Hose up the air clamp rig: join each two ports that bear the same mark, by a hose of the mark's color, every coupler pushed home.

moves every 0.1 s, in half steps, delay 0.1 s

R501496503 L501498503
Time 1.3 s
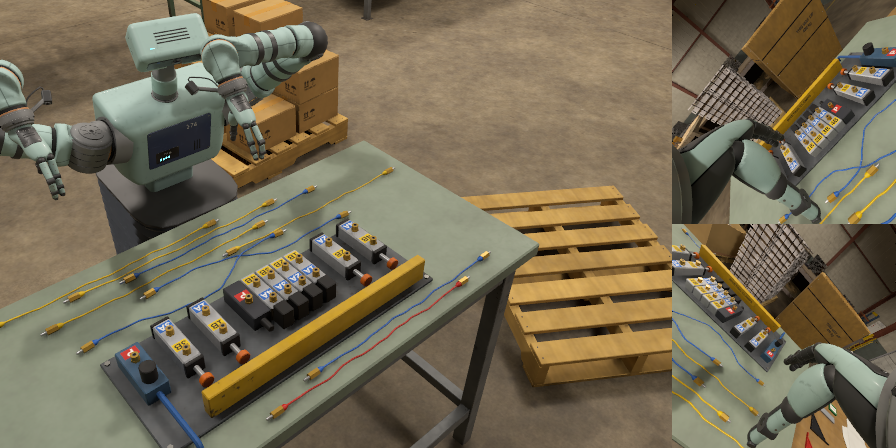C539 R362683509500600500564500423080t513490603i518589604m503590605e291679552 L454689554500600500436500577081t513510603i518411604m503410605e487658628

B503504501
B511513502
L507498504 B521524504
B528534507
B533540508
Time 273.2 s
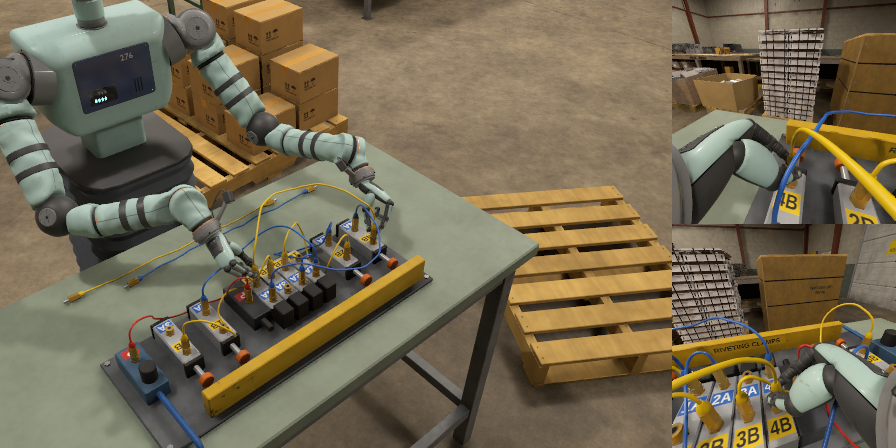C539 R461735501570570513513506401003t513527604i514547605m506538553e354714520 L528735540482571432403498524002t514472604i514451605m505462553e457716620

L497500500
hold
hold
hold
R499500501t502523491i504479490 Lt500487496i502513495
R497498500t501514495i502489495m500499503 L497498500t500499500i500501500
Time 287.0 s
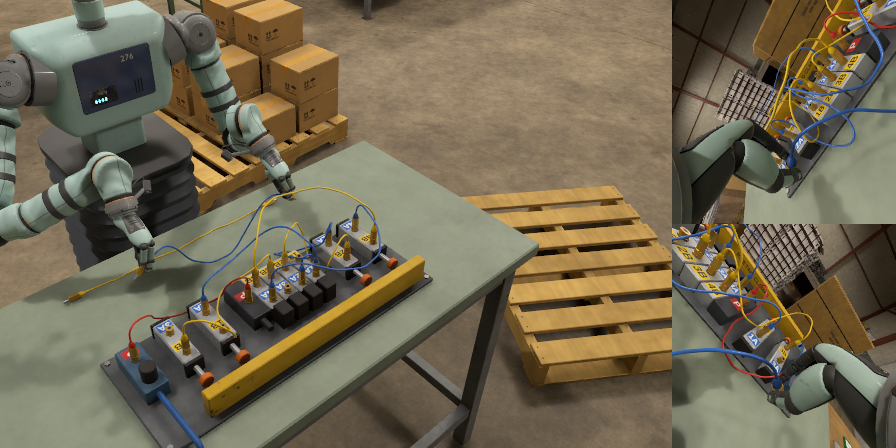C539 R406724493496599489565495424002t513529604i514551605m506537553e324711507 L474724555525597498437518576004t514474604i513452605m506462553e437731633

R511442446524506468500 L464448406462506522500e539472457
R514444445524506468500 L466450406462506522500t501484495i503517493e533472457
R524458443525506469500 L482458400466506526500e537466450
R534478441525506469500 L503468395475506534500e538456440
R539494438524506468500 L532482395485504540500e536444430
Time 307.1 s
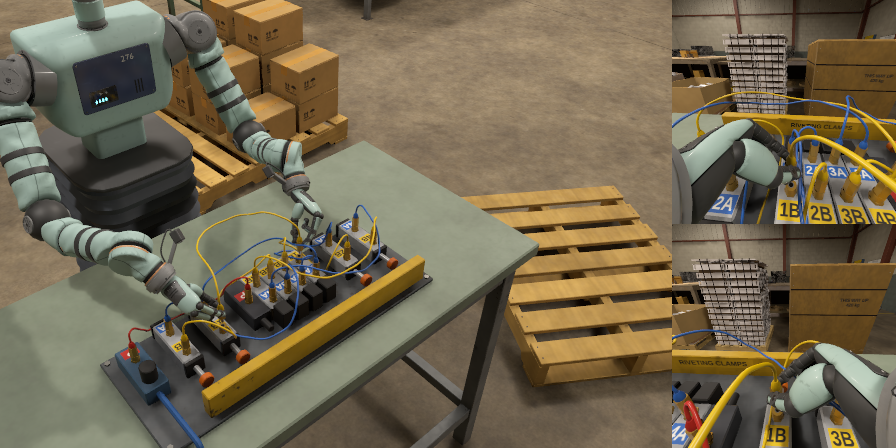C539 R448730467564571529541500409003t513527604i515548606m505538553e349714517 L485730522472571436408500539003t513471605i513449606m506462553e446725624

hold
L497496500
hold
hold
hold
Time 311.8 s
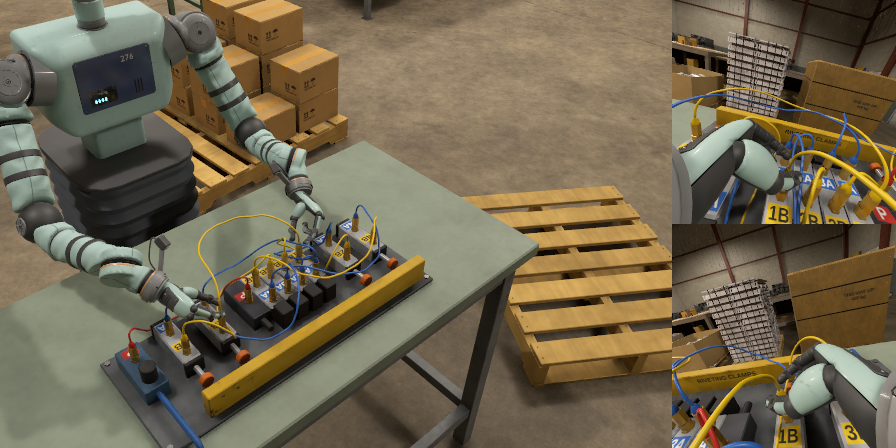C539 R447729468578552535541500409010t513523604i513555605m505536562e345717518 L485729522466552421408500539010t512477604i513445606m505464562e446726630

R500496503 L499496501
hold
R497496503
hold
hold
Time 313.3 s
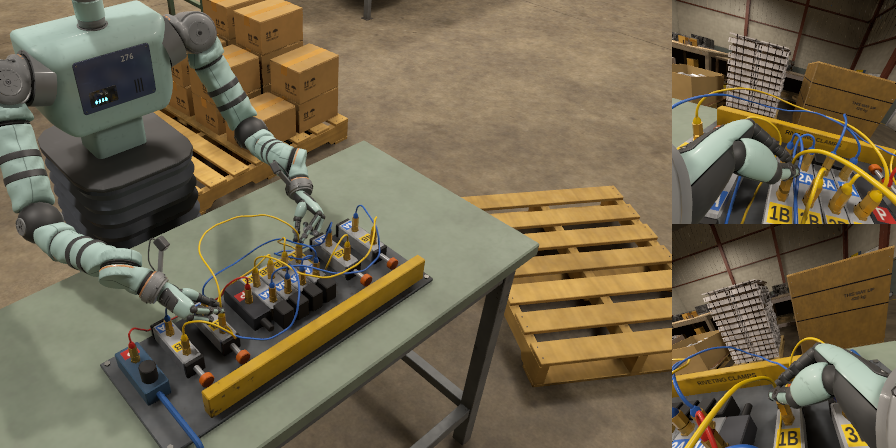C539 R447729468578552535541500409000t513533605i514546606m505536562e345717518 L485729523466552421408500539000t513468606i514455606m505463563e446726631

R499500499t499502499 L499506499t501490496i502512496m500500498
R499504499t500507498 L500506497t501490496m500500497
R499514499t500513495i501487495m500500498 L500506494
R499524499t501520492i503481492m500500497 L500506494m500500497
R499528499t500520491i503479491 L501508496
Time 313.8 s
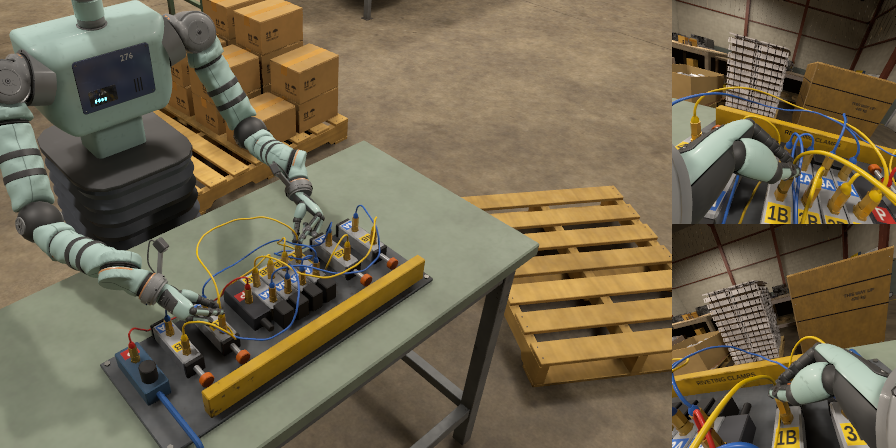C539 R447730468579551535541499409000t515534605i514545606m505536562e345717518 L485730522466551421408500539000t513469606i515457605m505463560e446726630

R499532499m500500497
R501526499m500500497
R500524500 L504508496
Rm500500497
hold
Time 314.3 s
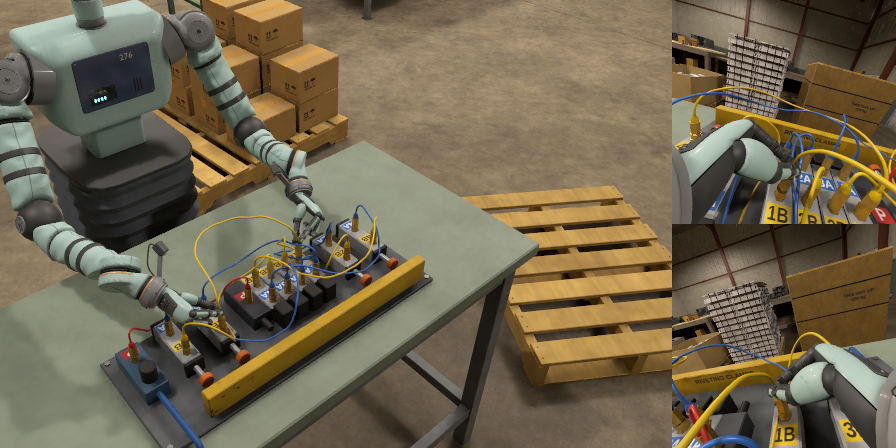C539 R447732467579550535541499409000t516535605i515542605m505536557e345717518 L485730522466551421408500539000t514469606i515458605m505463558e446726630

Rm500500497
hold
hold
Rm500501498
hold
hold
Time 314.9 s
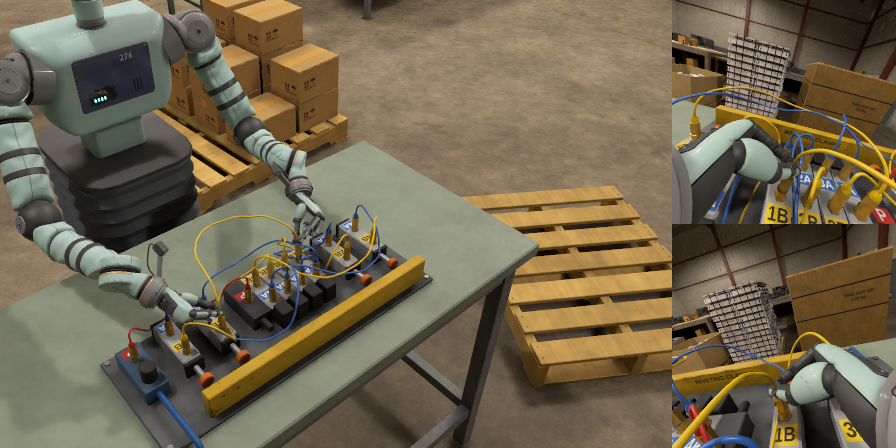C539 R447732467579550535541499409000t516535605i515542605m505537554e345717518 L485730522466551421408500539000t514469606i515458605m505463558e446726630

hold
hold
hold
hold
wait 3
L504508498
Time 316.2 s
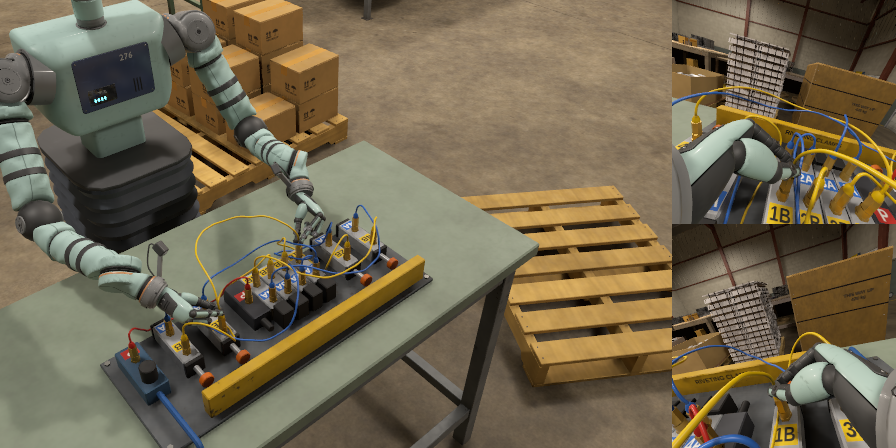C539 R447732468579551535541499409000t516535605i515542605m505538553e345717518 L486730523466551421408500539000t514469606i515458605m505463558e446726630

Rt499520492 L503532497i501510496m500500499
L504534498t499487496
L504536498t500485495i502510496
Lt499484494i502512495
Lt499482494i502513495
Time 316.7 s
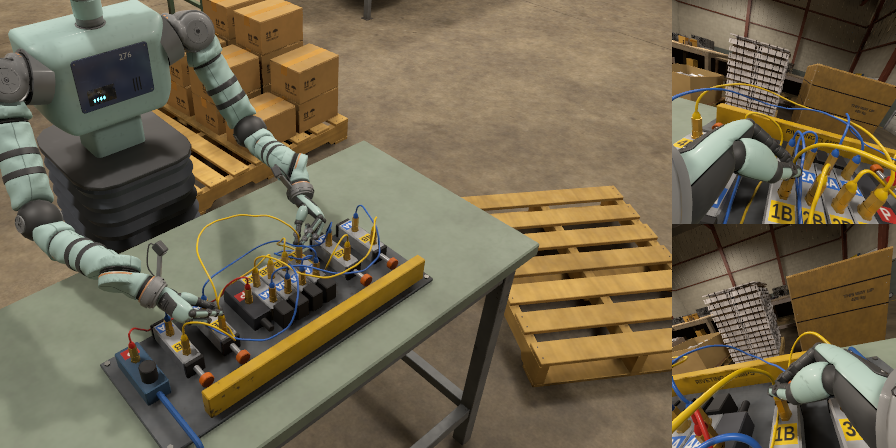C539 R447732468579550535541499409000t516535605i515543606m505538553e345717518 L486732523466549420408501539000t515470606i515458605m505463557e446726631

hold
hold
Lt491486496i502510496
hold
hold
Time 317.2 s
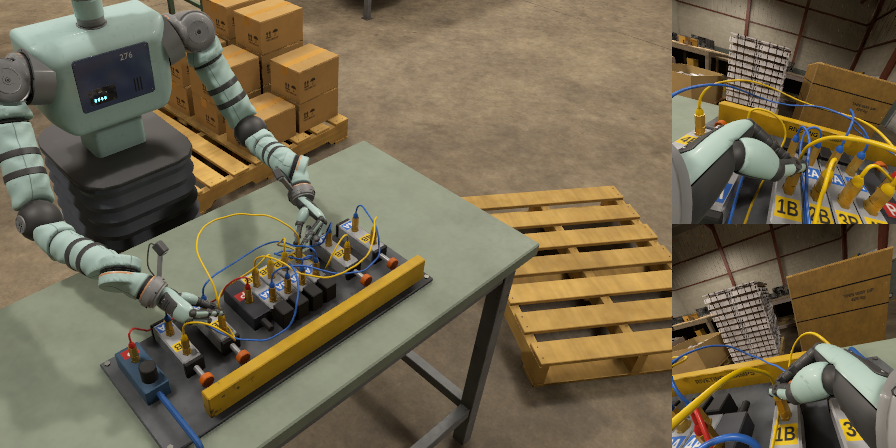C539 R447732468579551535541499409000t516535605i515543606m505538553e345717518 L486734524466550420408500539000t524470606i514458605m505463557e446726631

hold
hold
hold
R500514500501500501500t499519492i502482492 L498502493501500499500t492487497i501509497m500500501
R499504501500500500500t498508496i500492496m500500503 L496488496500500500500t491494498i500501499m500500502
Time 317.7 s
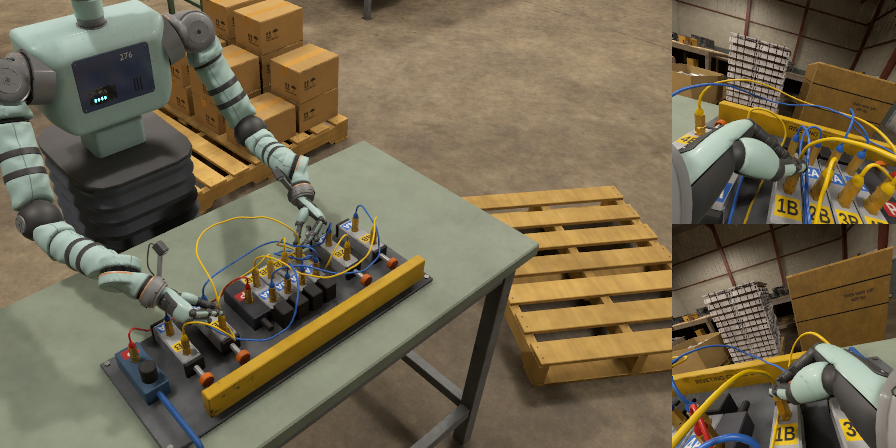C539 R447732468579551535541499409000t516535605i515543606m505538553e345717518 L486734524466550420408500539000t524470606i514457605m505463557e446726631

R497502500t497492499i498509500m500499507 L497488497t491506499i499490500m500500504
R493498499t497483500i498520501m500500507 L499488501t492512498i499481500m500500504
R481490497t497482500i498520500m500500505 L504484514t494513498i499480499
R471476493t498486499m500500504 L506474527i499488499
R454460486t500494499i500504499 L514460545t499505500i500497500
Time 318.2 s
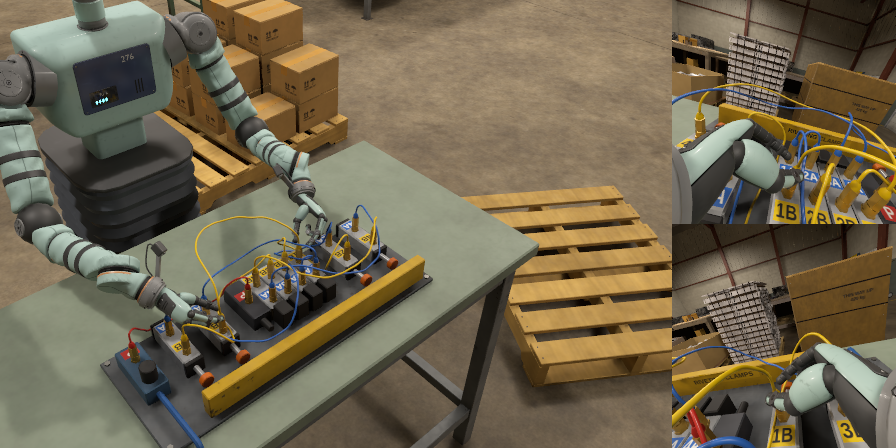C539 R446731467579551535541499409012t513522605i513558606m505537560e343718518 L487732525466551421408500539013t514478605i513442606m505463562e446727633

R441448479t500499500 L522448560t500501500i500501500
R442448478i500499500m500500501 L522448560
R449454479i500499500 L520454553
R461464484 L516464539e523484534
R471474490 L511474526e518486524
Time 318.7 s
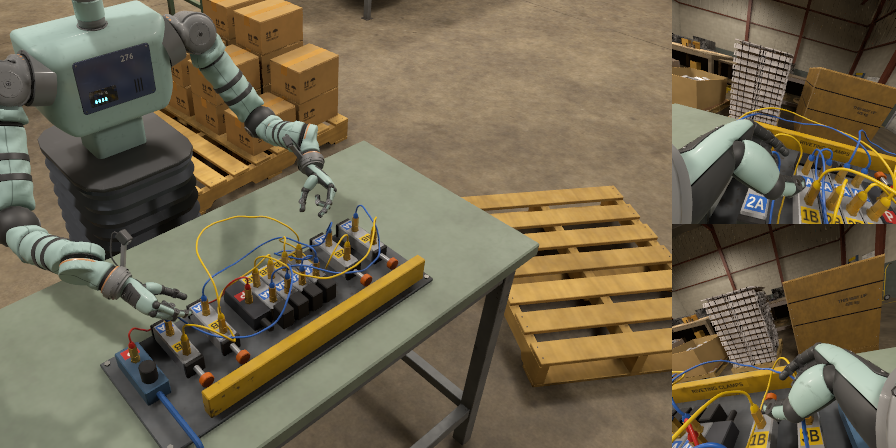C539 R432719461579551534541499409019t513517605i513562605m505537562e332717513 L492719539467551420408500539019t513483604i513439605m505463562e452724644

R484486494 L505486515
hold
R499498501
hold
hold
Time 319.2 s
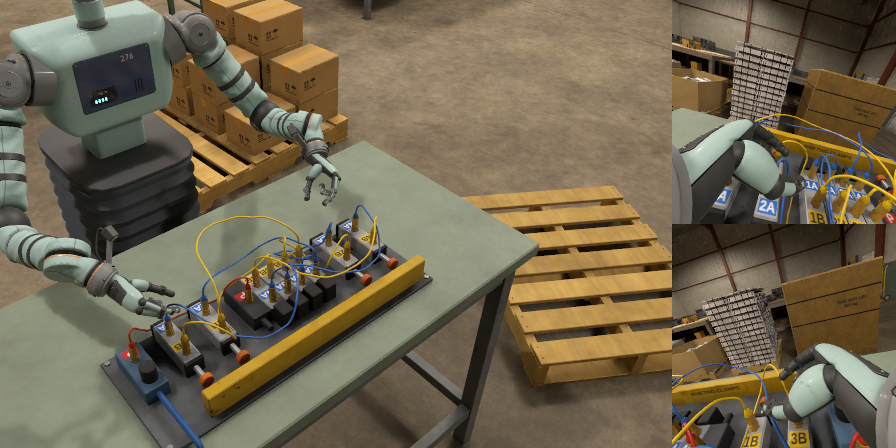C539 R428716459579551535541499409019t513517605i513561605m505537563e330716512 L494716542466550420408500539019t513483604i513439605m505463562e454722647

L501488484500504500500t500498500i500503500
L501476463501510499500i500502500
L501468433504516496500t501492499i501508499m500500499
L496466408507522495500t500497500i500503500m500500501
L483484393508526494500t500494499i500507498m500500499
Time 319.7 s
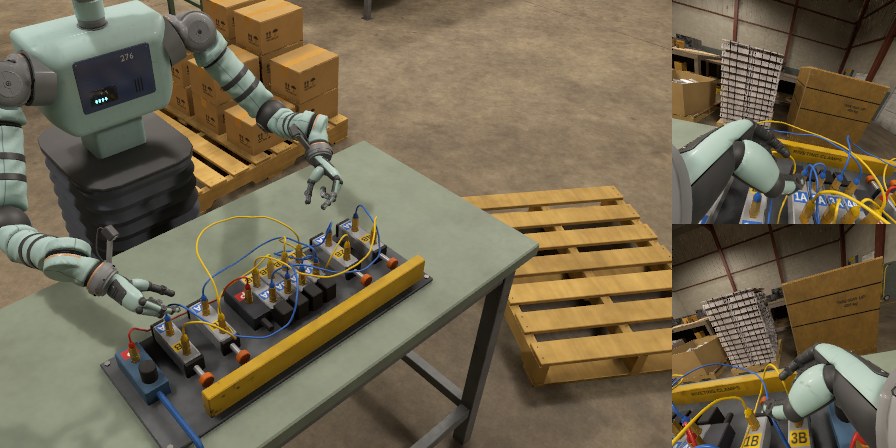C539 R428716459579551534541499409019t513517605i513561605m505537563e330716512 L494712531460553425412501548013t513479604i513443605m505463562e460718640

L467506390508526494500t499501501i499499501m500500501
L456528393507526495500t500497499i500504499
L454544405507526495500t501490498i502510498m500500498
R497496503 L461558430505520494500t500501500i500498500m500500501
L469564456504514496500m500500501
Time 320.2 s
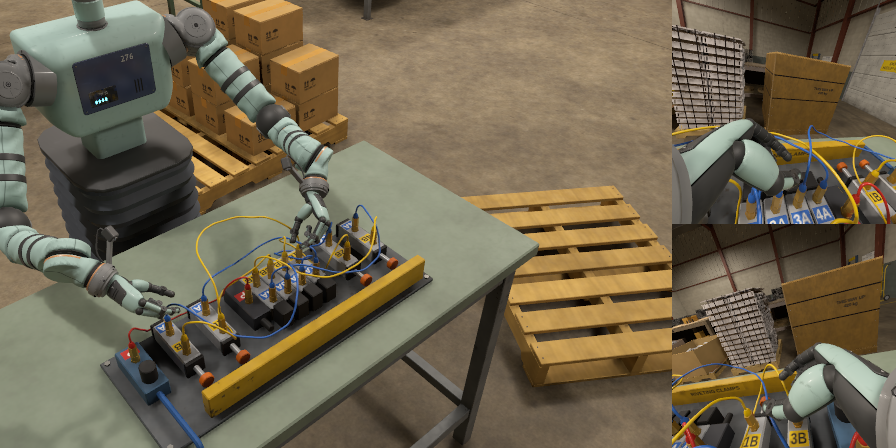C539 R428716459579551535541499409019t513517605i513561605m505537563e330716512 L484719503445560441427500568003t513472603i514451604m505463561e463707614

L478554477
L484538488
L490518496
hold
hold
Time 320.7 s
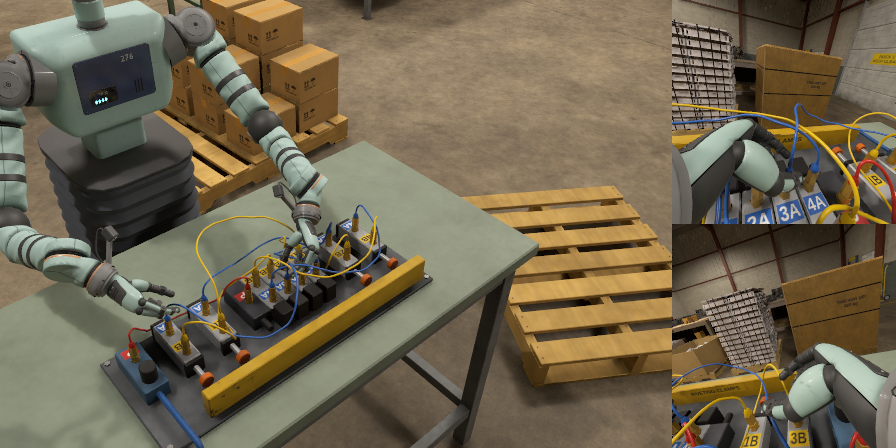C539 R428716459579551535541499409019t513517605i513561605m505537563e330716512 L480730498444561444430500571012t513478604i513443605m505463563e459707607

L499496501
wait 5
L502496504
hold
hold
L497496503
hold
L499500501496502504500t500496500i500504500
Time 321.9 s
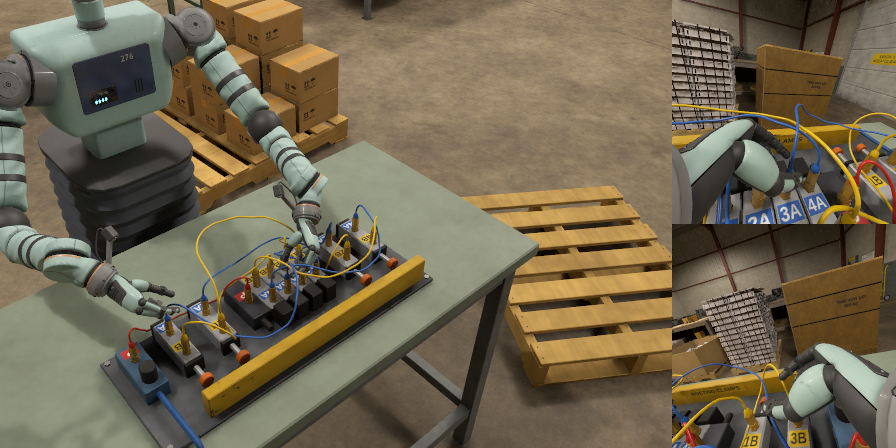C539 R428716459579551535541499409019t513517605i513561605m505537563e330716512 L480730498444561444430500571012t513478604i513443605m505463563e459707607

L499502501488500513500
L501502501487498515500i500504500
L500500503491500508500t500497500i500504500
Lt500497500i500504500
L499496501500500500500i500504500
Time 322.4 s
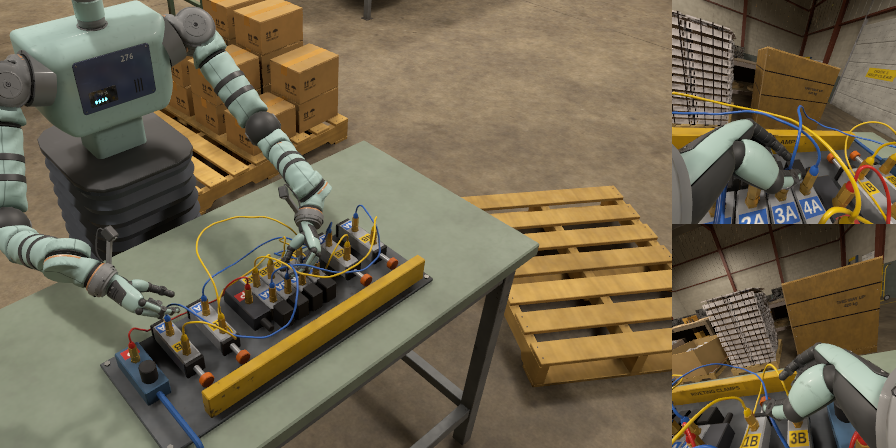C539 R428716459579551535541499409019t513517605i513561605m505537563e330716512 L480730497439552440430500571006t513474604i513447605m505463563e457708606

Lt500497500i501505500
Lt500497500i501505500
L499498504t500497500i501505500
L499502504t499497501i500505500
L497504503t499497500i500505499
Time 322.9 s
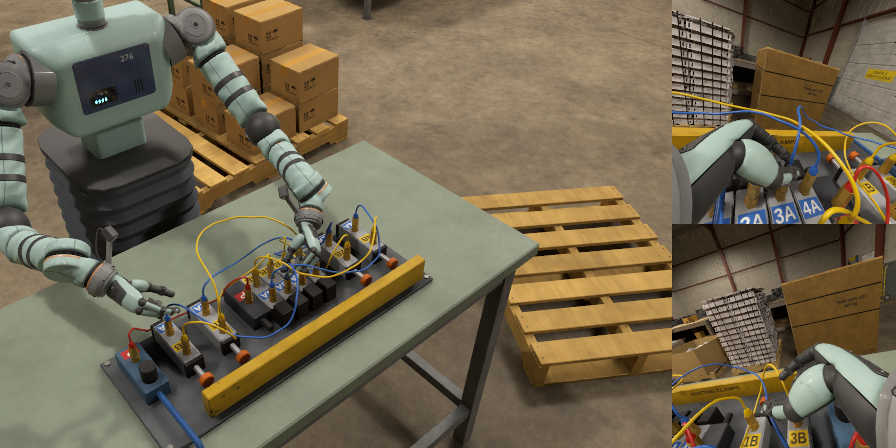C539 R428716459579551535541499409019t513517605i513561605m505537563e330716512 L480731497439552440430500571000t513470604i514454606m505463563e457708606

L497502503t500496500i501505499
L499502501i501505498
Lt501489496i502512495m500500498
L500502503t501482493i503518492m500500497
L500502503t501481492i503519492
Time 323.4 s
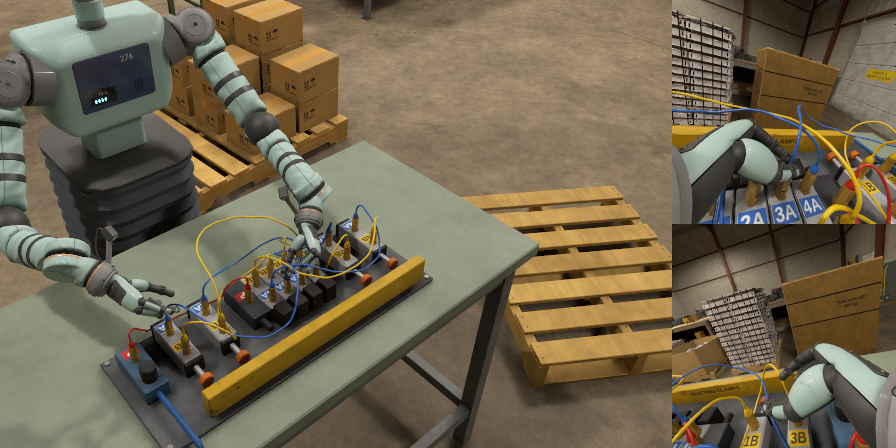C539 R428716459579551535541499409019t513517605i513561605m505537563e330716512 L480731497439552440430500571000t513469605i514457605m505463562e457708606

Lm500500497
Lm500500497
Lt501480492i503518491
Lm500500497
hold
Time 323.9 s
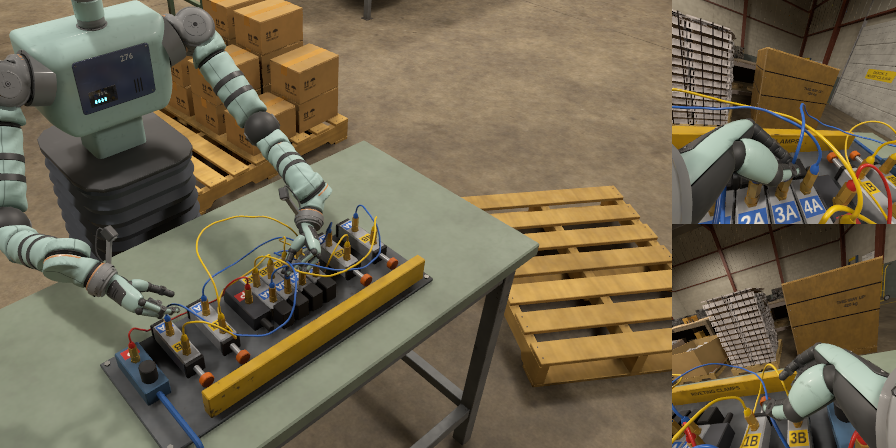C539 R428716459579551535541499409019t513517605i513561605m505537563e330716512 L480731497439552440430500571000t514469605i515459605m505463558e457708606

L500504503t501478491i503520490m500500497
L500510503i504520490
L502514504m500500498
L502518504t501477491m500500498
L502522504m500499498
L502528504
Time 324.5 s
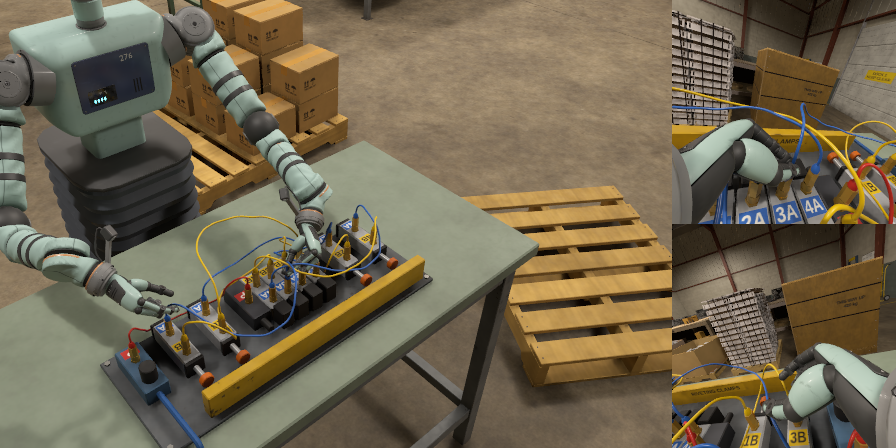C539 R428716459579550535541499409019t513517605i513561605m505537563e330716512 L481732497439551439430501571000t514469605i514459605m505463554e457708605

L502530504t501477490
hold
hold
hold
hold
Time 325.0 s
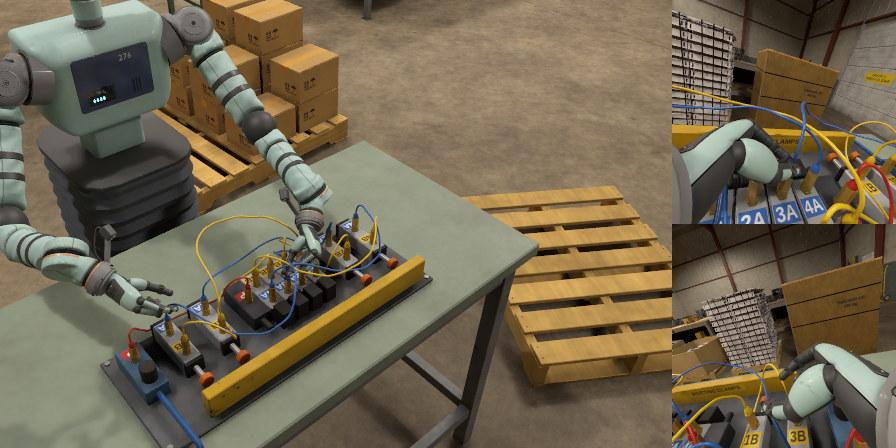C539 R427716460579550535541499409019t513517605i513561605m505537563e330715512 L480732497439550439430501571000t514468605i515460605m505462553e456708604

L499516504503500500500t501480492i503516492
L497504503501500499500t499493497i500502498m500501504
L499502504500502500500t499509499i499486500m500500505
L502498507t498514500i498479501m500502507
L508490515t498516499i498478500m500500507
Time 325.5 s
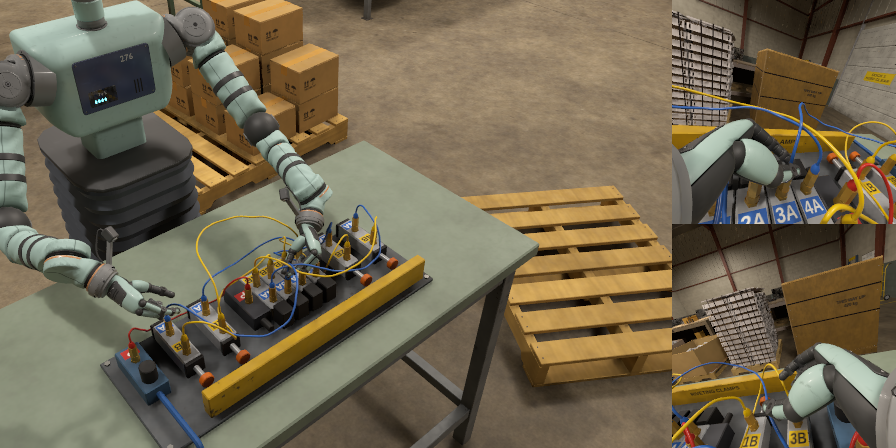C539 R428716459579551535541499409019t513517605i513561605m505537563e330716512 L481732497439551439430501572000t514471604i514454605m505463557e457709605

L516476525t499511500i499487500m500500506
L532458536t500504500i500496500m500499504
L544446547i500501500
L545446549t500499500
L539452543t500499500i500501500m500500499
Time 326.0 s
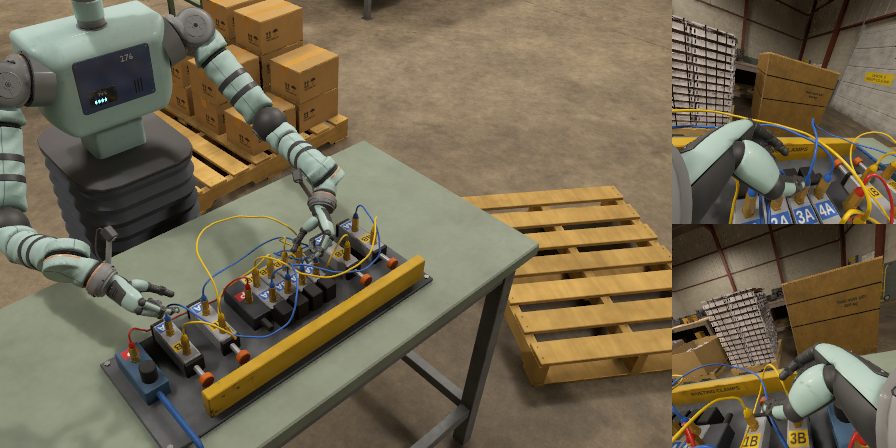C539 R428716459579551535541499409019t513517605i513561605m505537563e330716512 L489723506439551439430501572020t513484604i513438605m505463564e461708612

L527464532
L518474522m500500498
L511484512
hold
hold
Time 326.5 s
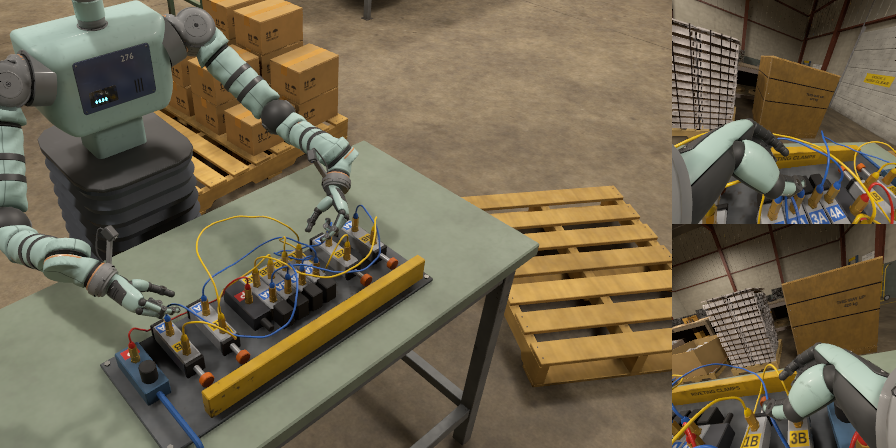C539 R428716459579551535541499409019t513517605i513561605m505537563e330716512 L495716512439551440430501572019t513483604i513439605m506463562e466705617

hold
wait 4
R481490512t500494500i500506500 L486490522t500506500i500494500
R462482525t500489500i500511500 L474482547t500512500i500488500
R441472539t500484500i500516500 L464474570t500517500i500484500
R428468548t500482500i500518500 L454468585t500519500i500482500e495528584
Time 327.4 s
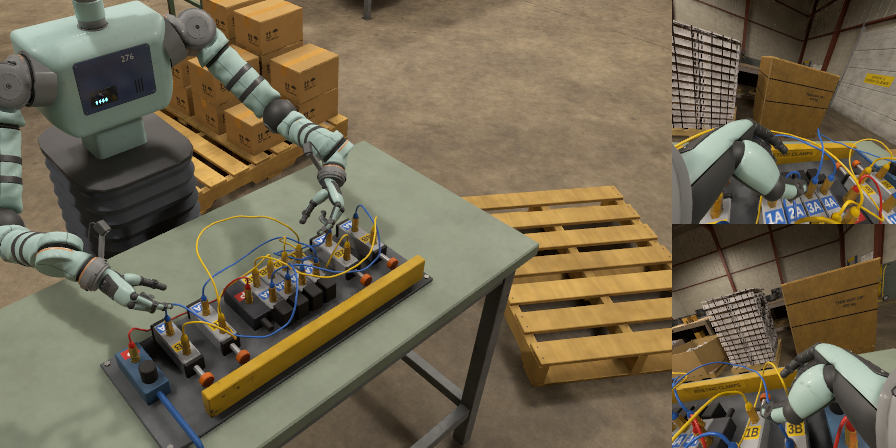C539 R422714462579551534540499409029t513511605i513569605m505537563e325717513 L492714518439551439430501571030t513490605i513431605m506463562e467708623

R423466550t500481498i500517498 L450466592t500518499i500483499
R425468548t500487498i500511498 L451468591
R434472543 L458472580
R447476536 L464476567
R459480525 L473480551
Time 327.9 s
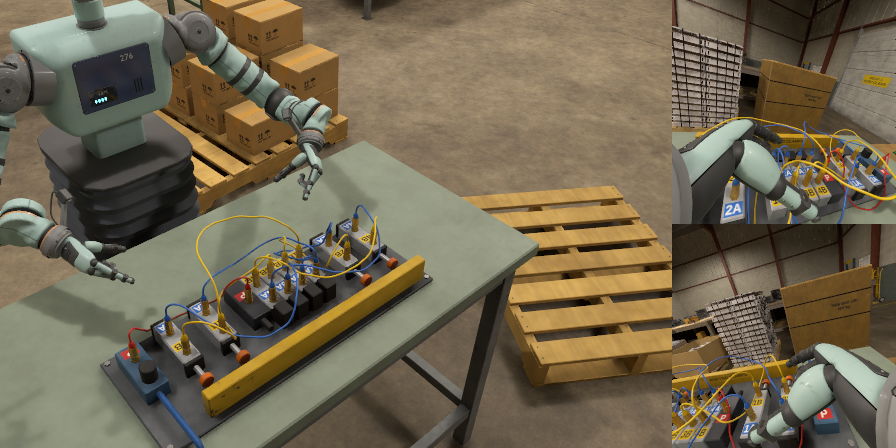C539 R403706475579551534540498408060t513490603i513588604m505537563e306719518 L479706541439551439430502571059t513510603i513413604m506463562e465713647

R470486519 L481486536
R484492509 L488492519
hold
hold
hold
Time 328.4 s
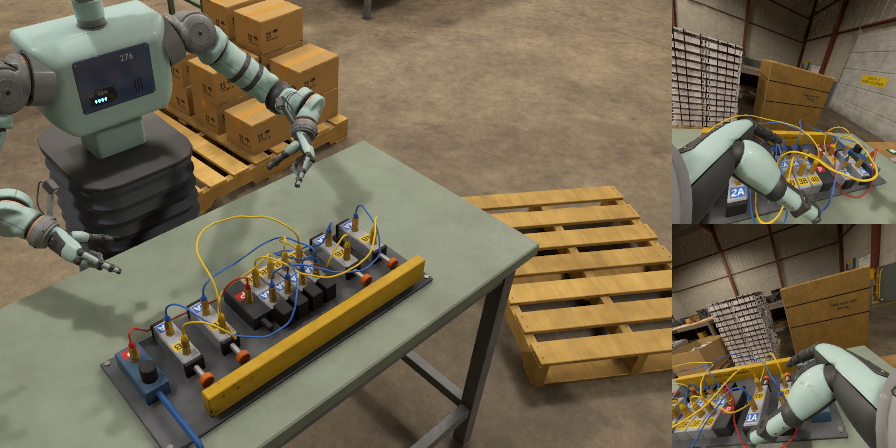C539 R398704478579551534541499409060t513490603i513588604m505537563e299718520 L476704548439551439430501572060t513510603i513413604m506463562e465712656

hold
hold
hold
hold
hold
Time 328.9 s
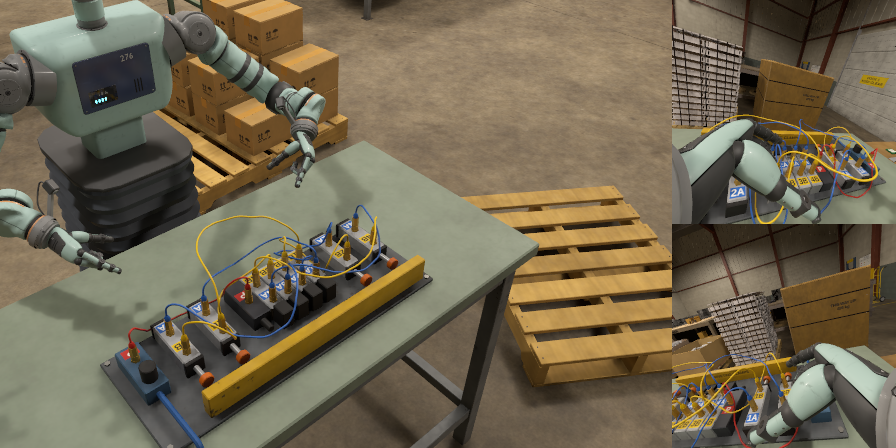C539 R398704478579551535541499409060t513490603i513588604m505537563e299718520 L476704548439551439430501572060t513510603i513413604m506463562e465712656

hold
hold
hold
hold
hold
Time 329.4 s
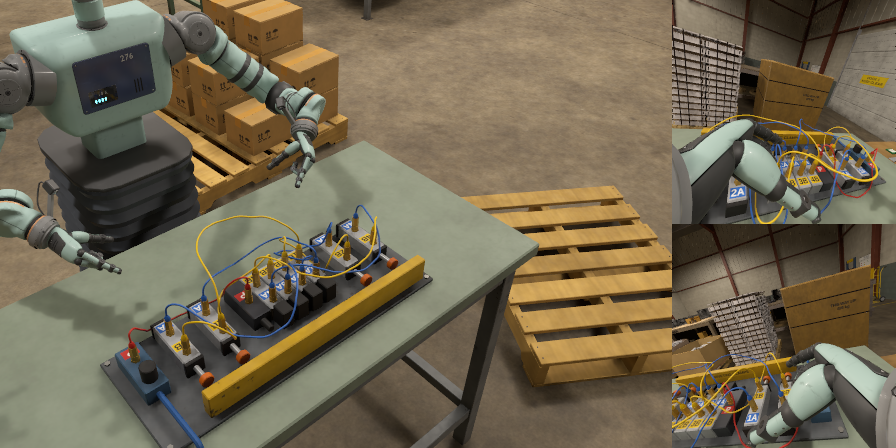C539 R398704478579551535541499409060t513490603i513588604m505537563e299718520 L476704548439551440430501572060t513510603i513413604m506463562e465712656

done
